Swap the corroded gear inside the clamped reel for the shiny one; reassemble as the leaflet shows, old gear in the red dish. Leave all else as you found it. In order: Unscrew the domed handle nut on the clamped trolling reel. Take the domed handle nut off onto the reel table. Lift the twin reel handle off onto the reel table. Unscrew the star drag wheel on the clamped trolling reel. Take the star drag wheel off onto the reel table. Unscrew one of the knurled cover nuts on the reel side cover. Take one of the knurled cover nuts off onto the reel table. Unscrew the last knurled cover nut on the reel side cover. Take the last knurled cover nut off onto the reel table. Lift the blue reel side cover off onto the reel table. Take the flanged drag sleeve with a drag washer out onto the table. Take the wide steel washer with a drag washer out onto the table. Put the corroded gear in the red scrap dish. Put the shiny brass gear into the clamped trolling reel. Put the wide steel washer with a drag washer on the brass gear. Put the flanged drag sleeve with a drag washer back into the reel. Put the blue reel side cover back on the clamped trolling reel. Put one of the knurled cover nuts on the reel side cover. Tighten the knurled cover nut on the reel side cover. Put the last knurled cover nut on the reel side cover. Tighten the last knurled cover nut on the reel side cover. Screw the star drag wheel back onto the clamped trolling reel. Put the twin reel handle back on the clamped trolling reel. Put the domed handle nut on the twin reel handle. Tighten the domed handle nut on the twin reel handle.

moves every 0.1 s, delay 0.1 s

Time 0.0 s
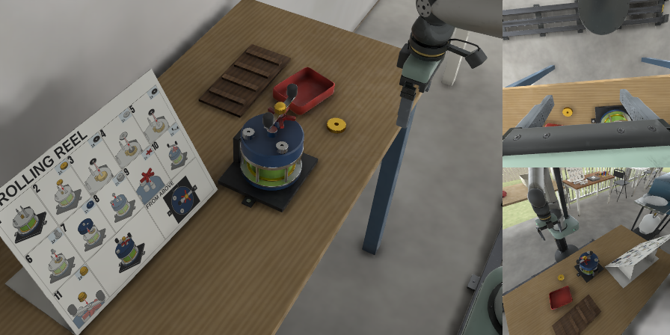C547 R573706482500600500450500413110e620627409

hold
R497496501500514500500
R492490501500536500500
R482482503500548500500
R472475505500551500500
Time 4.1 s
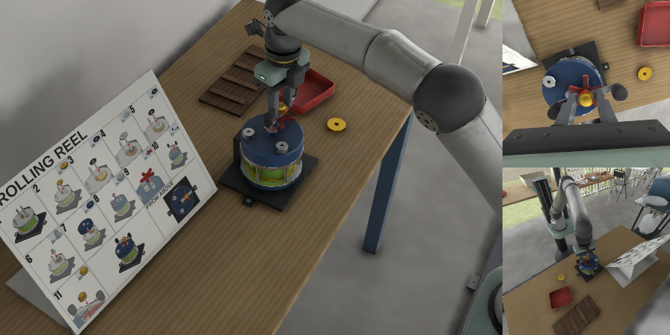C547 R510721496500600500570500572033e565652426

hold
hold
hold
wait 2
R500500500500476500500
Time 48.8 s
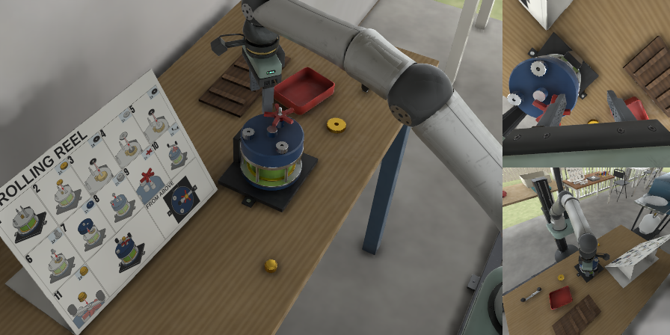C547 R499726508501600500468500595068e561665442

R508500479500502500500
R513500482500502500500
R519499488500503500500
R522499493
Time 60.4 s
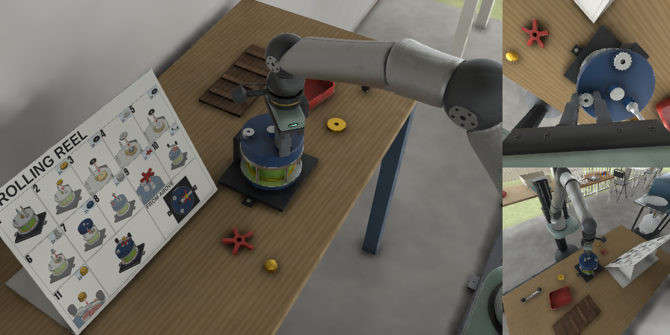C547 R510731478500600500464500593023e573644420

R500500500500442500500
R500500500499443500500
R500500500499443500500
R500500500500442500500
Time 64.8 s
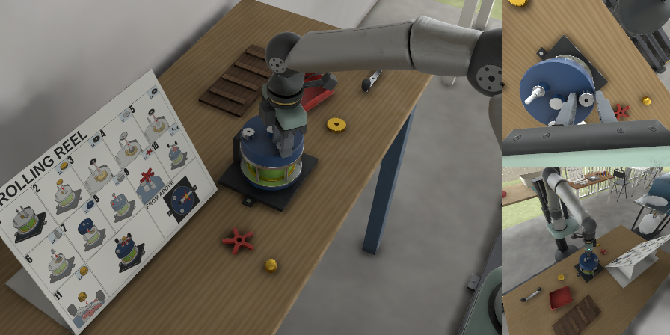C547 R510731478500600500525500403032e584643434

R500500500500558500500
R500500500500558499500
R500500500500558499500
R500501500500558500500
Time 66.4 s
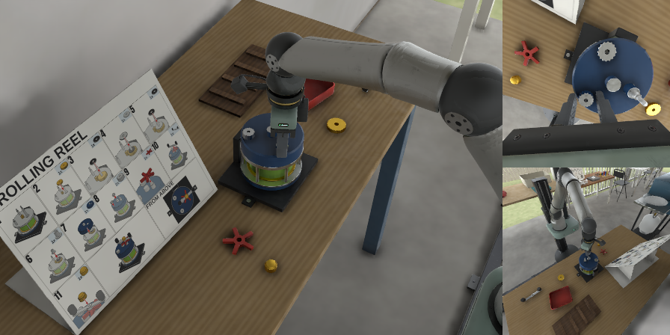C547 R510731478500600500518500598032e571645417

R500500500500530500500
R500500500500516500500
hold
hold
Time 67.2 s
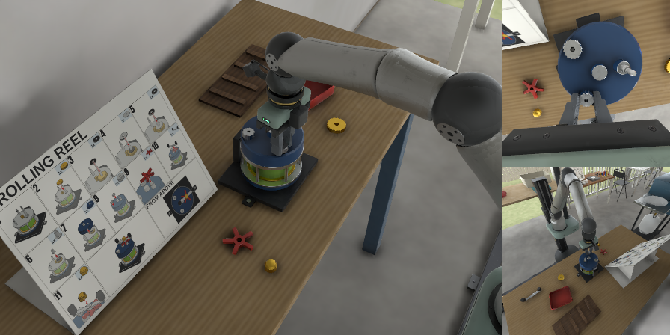C547 R510731478500600500562501578023e569646414

R500500500500496500500
R500500500500476500500
R500500500500453500500
R500500500500444500500
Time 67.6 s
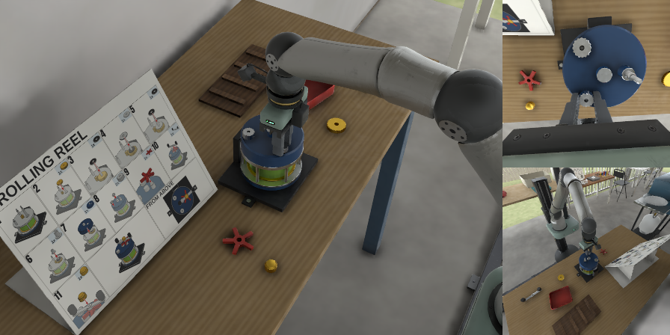C547 R510731478500600500540500592023e569646415

R500500500500443500500
R500500500500442500500
R500500500500442500500
R500500500500442500500
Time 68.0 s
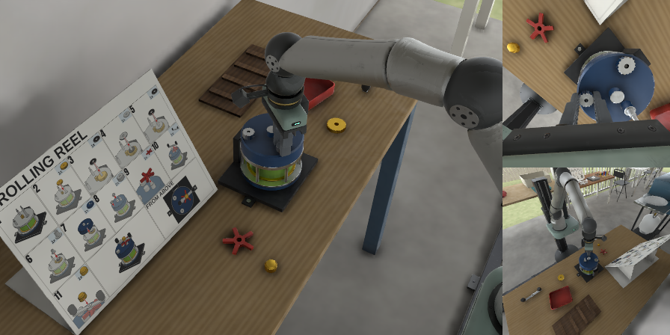C547 R510731478500600500454500589023e573644420

R500500500500442500500
R500500500500442500500
R500500500499443500500
R500500500499443500500
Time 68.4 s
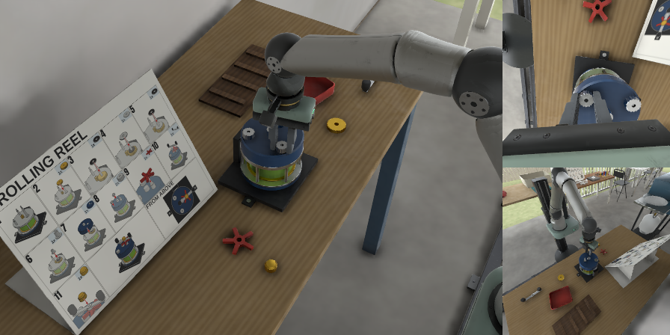C547 R510731478500600500402500519023e577643424

R500500500500442500500
R500500500500442500500
R500500500500442500500
R500500500499442500500
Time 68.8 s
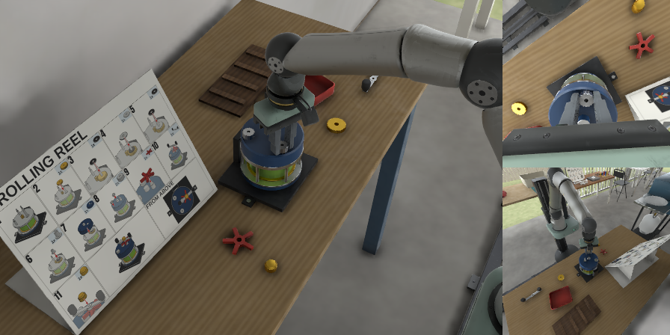C547 R510731478500600500423500436023e580642428

R500500500499442500500
R500500500500442500500
R500500500500442500500
R500500500500443500500
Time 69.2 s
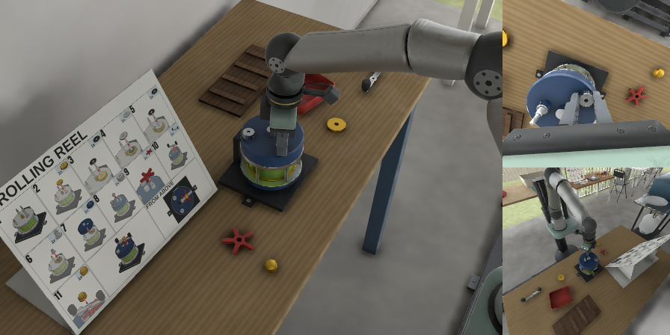C547 R510731478500600500502500400023e583642433

R500500500500443500500
R500500500500442500500
R500500500499442500500
R500500500499442500500
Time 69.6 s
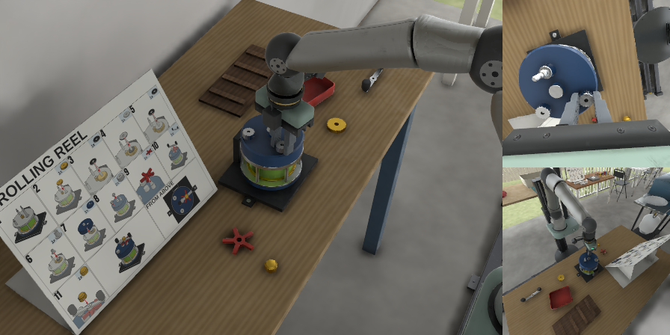C547 R510731478500600500579500439023e585643437

R500500500500442500500
R500500500500442500500
R500500500500443500500
R500500500500443500500
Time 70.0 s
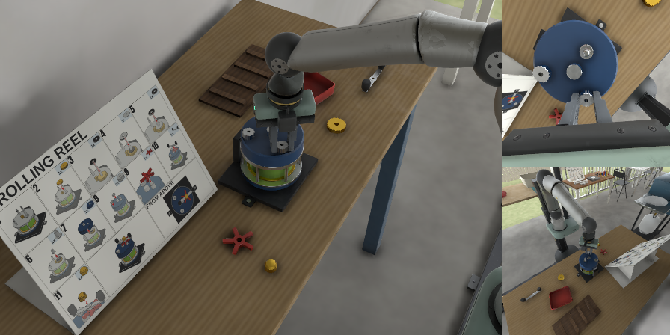C547 R510731478500600500597500524023e588644442

R500500500499444500500
R500500500499455500500
R500500500500470500500
R500500500500484500500
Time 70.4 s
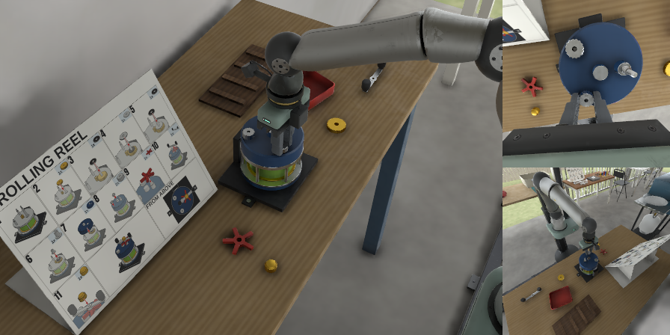C547 R510731478500600500556500583023e591645447

hold
hold
R500500500500501500510
hold
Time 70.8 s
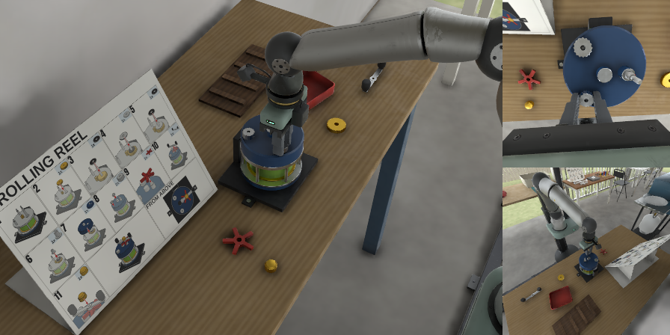C547 R510731478500600500548500588023e591646448

R500500500500500500500
hold
R500500500500504500500
R500500500500525500500
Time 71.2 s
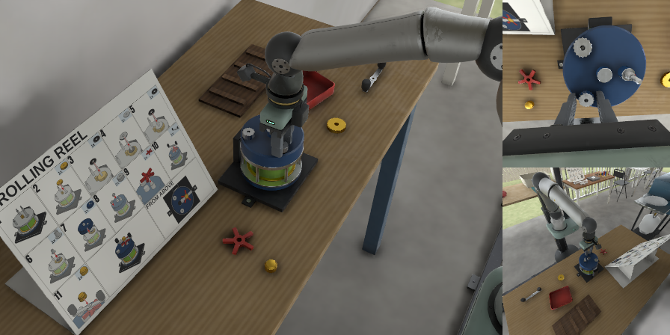C547 R510731478500600500549500587033e591646448

R500500500500547500500
R500500500500556500500
R500500500500557500500
R500500499500558500500
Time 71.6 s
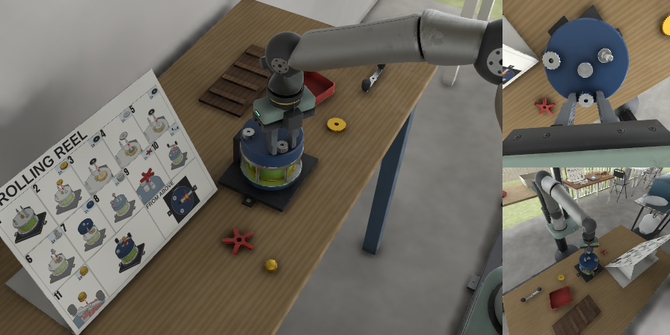C547 R510731478500600500594500535033e589644444

R500500499500558500500
R500500500500558500500
R499500501500558500500
R500500500500557499500
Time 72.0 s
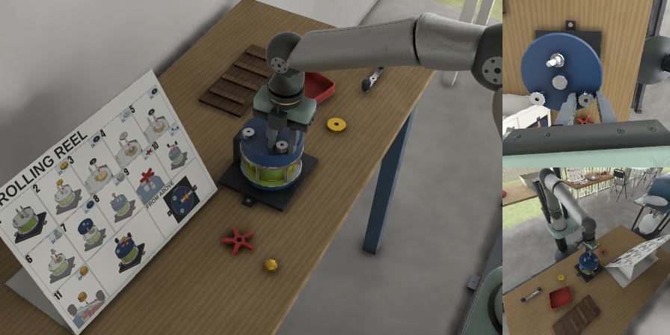C547 R510731478500600500586500449033e587643439

R500500500500557499500
R500500500500558500500
R500500500500558500500
R500500500500558500500
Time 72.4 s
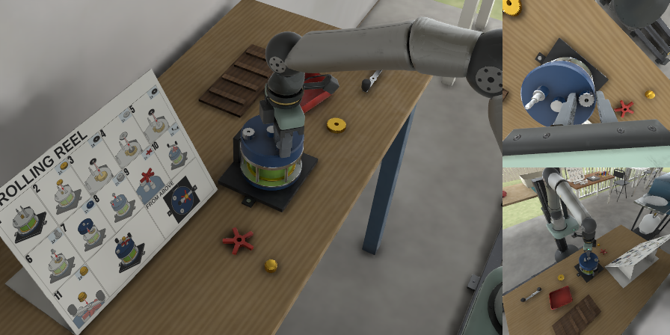C547 R510731478500600500514500401033e584643434

R500500500500558499500
R500500500500558499500
R500500500500557500500
R500500500500557500500
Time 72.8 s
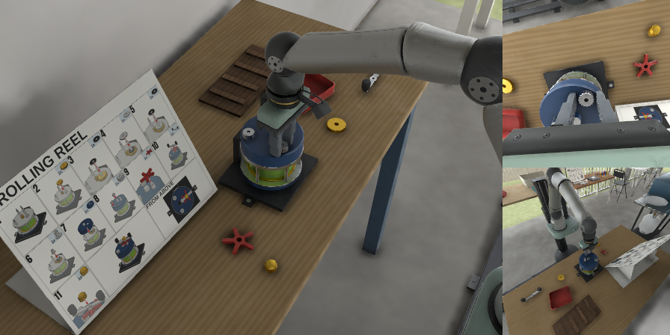C547 R510731478500600500432500427033e581643430

R500500500500558500500
R500501500500558500500
R500500500500557500500
R500500500500558500500
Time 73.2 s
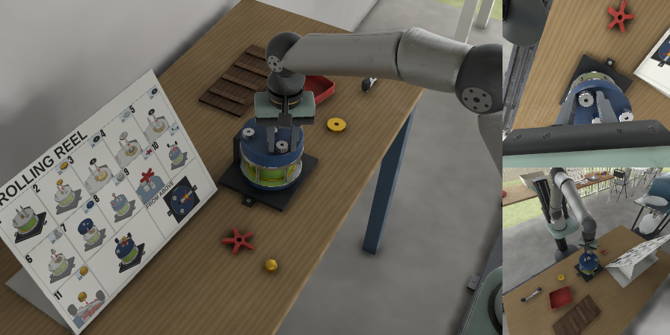C547 R510731478500600500400500507033e578643426

R500500500500558500500
R500500500500558499500
R500500500500558499500
R500500500501557500500
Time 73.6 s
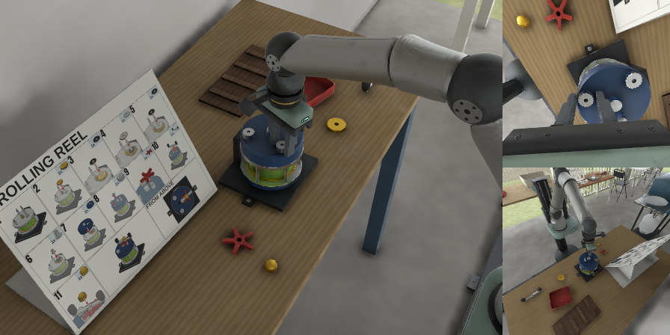C547 R510731478500600499444501583033e574644422

R500500500501557500500
R500500500500558500500
R500500500500556500500
R500500500500544500500
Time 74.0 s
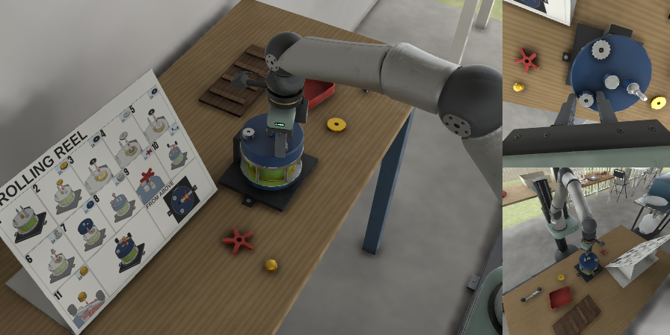C547 R510731478500600500529500596033e571645417

R500500500500530500500
R500500500500516500500
hold
hold
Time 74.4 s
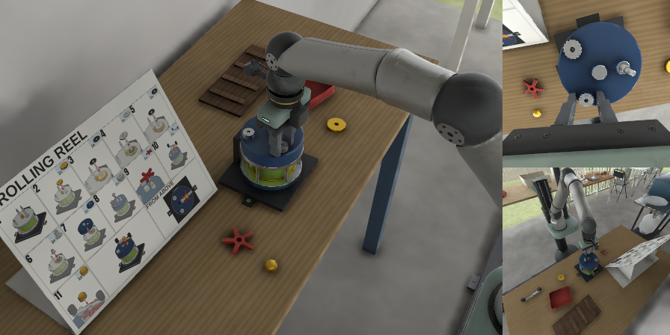C547 R510731478500600500563500578033e569646414

hold
R500500500500500500467
hold
hold
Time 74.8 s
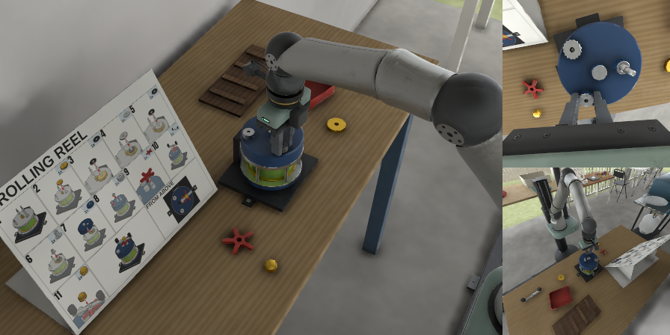C547 R510731478500600500563500578023e569646414

R500500500
R500500500500486500500
R500500500500463500500
R500500500500447500500
R500500500500443500500
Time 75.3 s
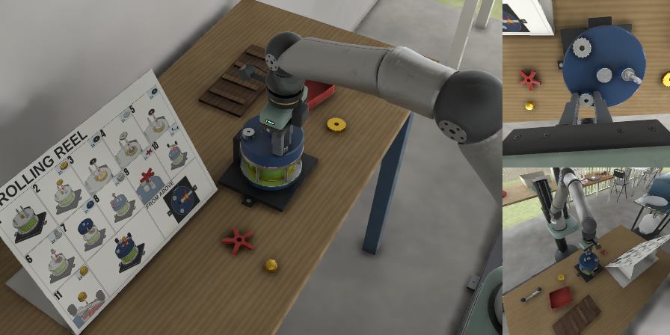C547 R510731478500600500540500592023e570645416

R500500500500442500500
R500500500500442500500
R500500500500442500500
R500500500500442500500
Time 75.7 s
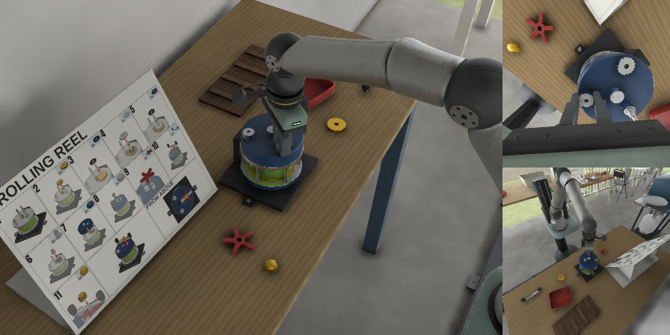C547 R510731478500600500454500589023e574644420

R500500500500442500500
R500500500500443500500
R500500500500443500500
R500500501499442500500
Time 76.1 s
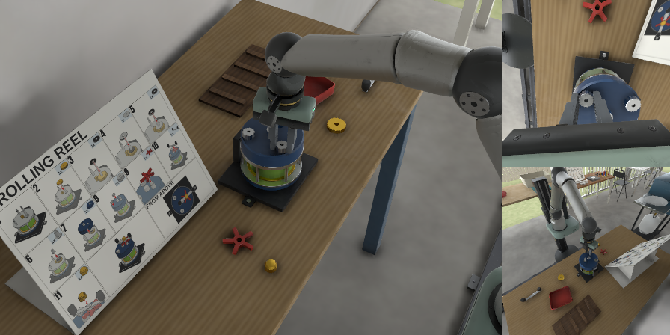C547 R510731478500600500402500520023e577643425

R500500501499442500500
R500500500500442500500
R500500500500442500500
R499500500500442500500
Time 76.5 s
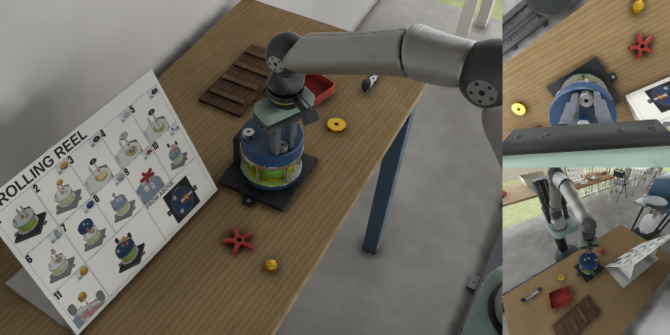C547 R510731478500600500423500436023e580642429

R499500500500442500500
R499500500500443500500
R499500500500442500500
R499500500500442500500
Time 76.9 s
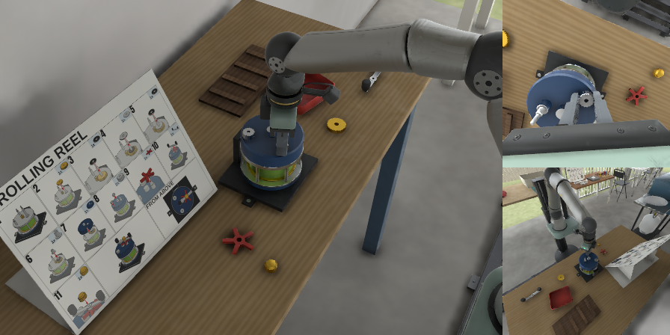C547 R510731478500600500502500400023e583642433

R499500500500442500500
R499500500499442500500
R499500500499442500500
R499500500500443500500
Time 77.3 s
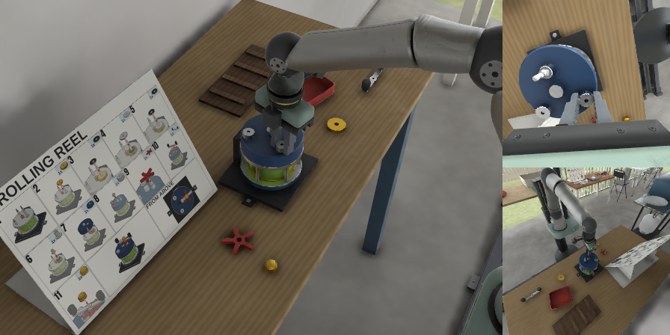C547 R510731478500600500579500439023e586643438

R500500500500443500500
R500500500499442500500
R500500500499442500500
R500500500500442500500
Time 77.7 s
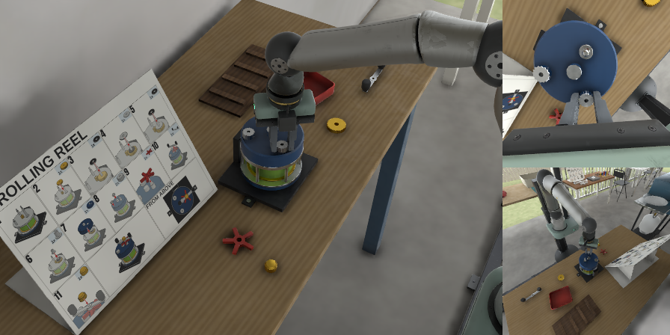C547 R510730478500600500597500523023e589644442

R500500500500449500500
R500500500500463500500
R500500500500477500500
hold
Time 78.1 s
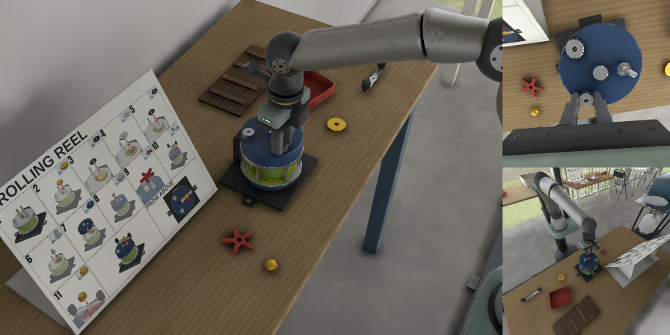C547 R510730478500600500555500583023e591645447

R500500500500498500500
hold
hold
R500500500500500500510
R500500500500500500509
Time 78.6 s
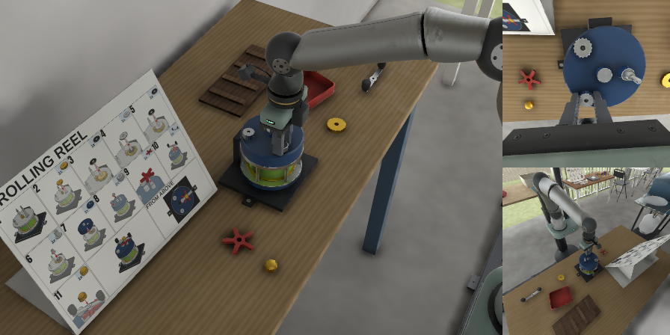C547 R510730478500600500548500588023e591645447

hold
hold
R500500500500514500500
R500500500500537500500
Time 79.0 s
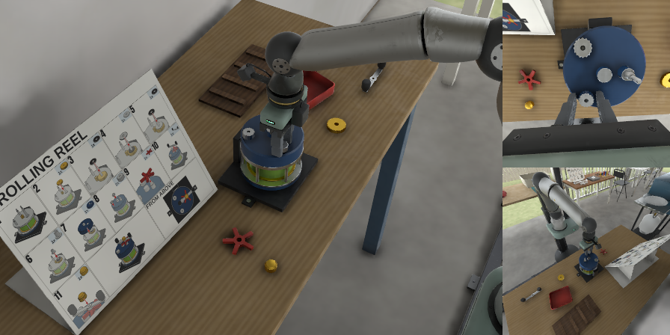C547 R510731478500600500551500586032e591645447

R500500499500552500500
R500500500500557500500
R500500500500558500500
R500499500500558500500
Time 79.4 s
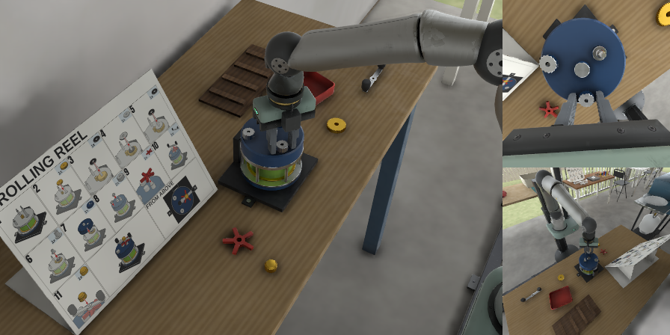C547 R510731478500600500597500525032e589644443

R500500500500558500500
R500500500500558500500
R500500500500558500500
R500500500500558500500
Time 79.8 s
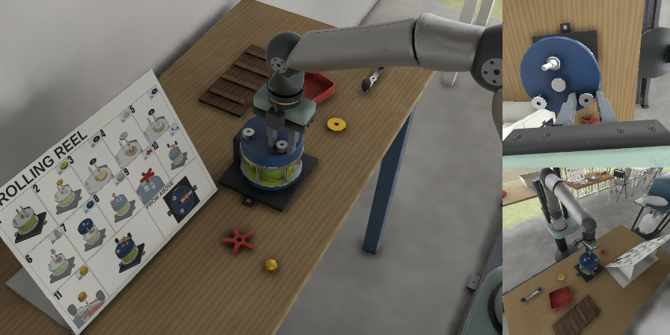C547 R510730478500600500580500440032e586643438

R500500500500557499500
R500500500500557499500
R500500500500558500500
R500500500500558500500
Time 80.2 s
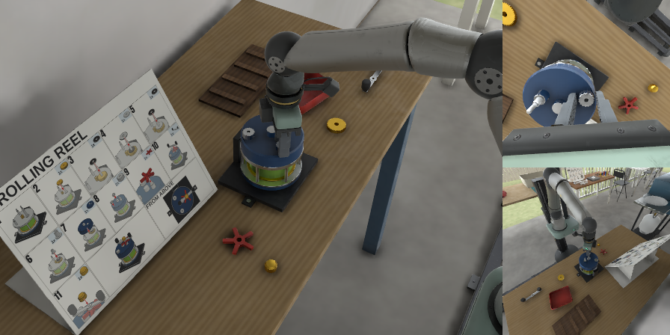C547 R510730478500600500503500400032e583642434

R500500500500558500500
R500501500500558500500
R500500500500557500500
R500500500500557500500
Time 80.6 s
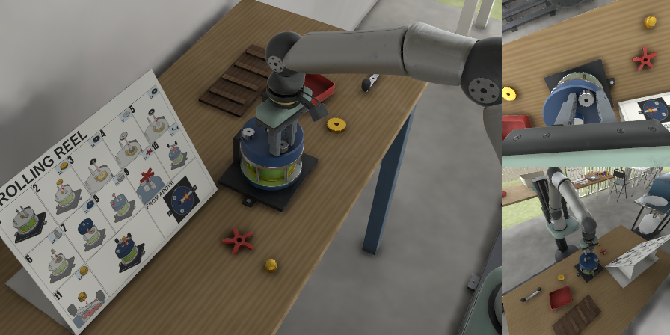C547 R510730478500600500424500435032e581642429

R500500500500558500500
R500500500500558500500
R500500500500558500500
R500500500500558500500
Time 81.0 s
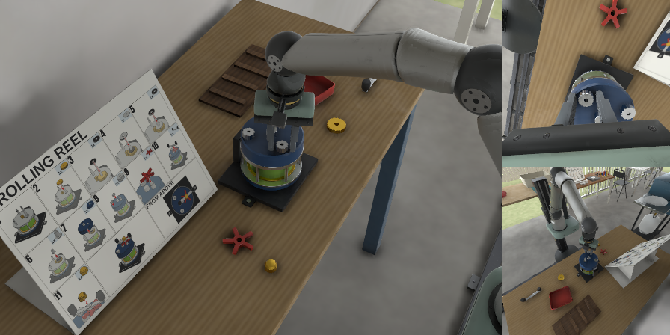C547 R510730478500600500402500518032e578643425

R500500500500558500500
R500500500500557500500
R500500500500557500500
R500500500500558500500
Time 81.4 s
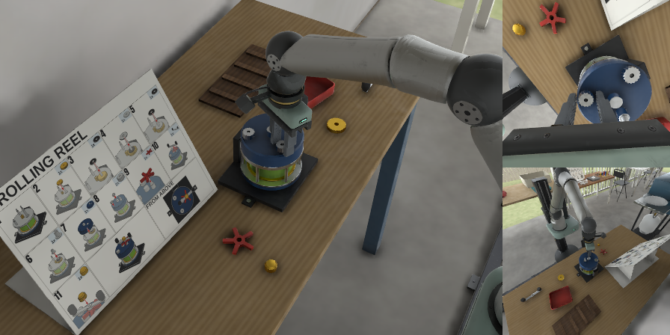C547 R510730478500600500453500588032e574643421

R500500500500558499500
R500500499500558499500
R499500500501550500500
R500500500500537500500
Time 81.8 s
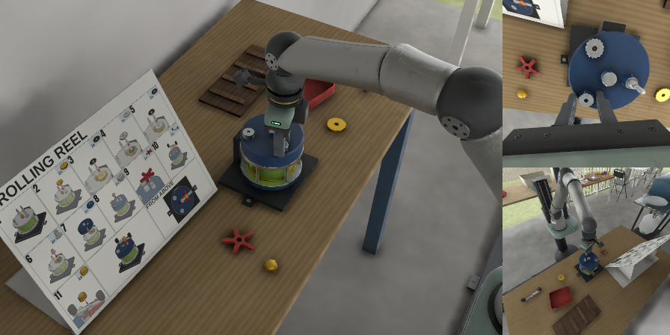C547 R510730478500600500538500593032e570645416

R500500500500523500500
Re501499501
R500501499500502500500
hold
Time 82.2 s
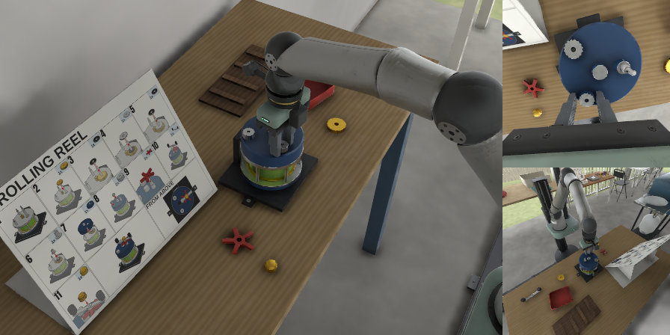C547 R510730478500600500563500578032e569646415

hold
R500499501500499500468
hold
R500500500
